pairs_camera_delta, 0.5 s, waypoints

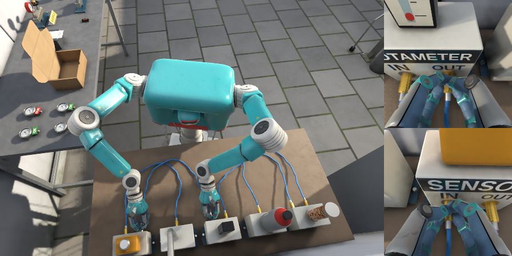R -210 414 898, 14 98 14, -76 2 65, 4, tips 0 -1 120, 6 0 122, 0 16 121, -14 0 121. L 82 377 919, 11 99 13, -64 17 -75, 4, tips 0 3 120, 5 0 122, 0 -15 122, -15 0 121. Base. Camera 1036, 0 -49 -87

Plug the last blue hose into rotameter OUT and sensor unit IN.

R: position x=-1 y=-2 z=+2 rotation rx=+0.3 ry=+0.0 rz=+0.1 grip=+9 thumb thumb_x=+0 thumb_y=-6 thumb_z=+1 index index_x=+5 index_y=+0 index_z=+0 middle middle_x=+0 middle_y=+5 middle_z=+1 ring ring_x=-5 ring_y=+0 ring_z=+1 | L: position x=+0 y=-1 z=+2 rotation rx=+0.2 ry=+0.0 rz=-0.1 grip=+9 thumb thumb_x=+0 thumb_y=+6 thumb_z=+1 index index_x=+5 index_y=+0 index_z=+1 middle middle_x=+0 middle_y=-5 middle_z=+1 ring ring_x=-5 ring_y=+0 ring_z=+1 | base forward=+0 left=+0 turn_left=+0.1
